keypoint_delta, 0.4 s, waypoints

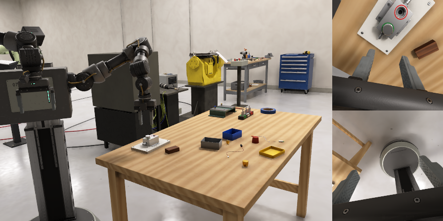R -539 237 1116, 0 100 0, -96 0 -28, 110. L -122 399 1413, 0 100 -1, 98 0 -21, 46. Base. Camera 553, -1 23 97, 100 4 0

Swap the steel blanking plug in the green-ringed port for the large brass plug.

R500500500 L506535524468501457533501545 B500500500
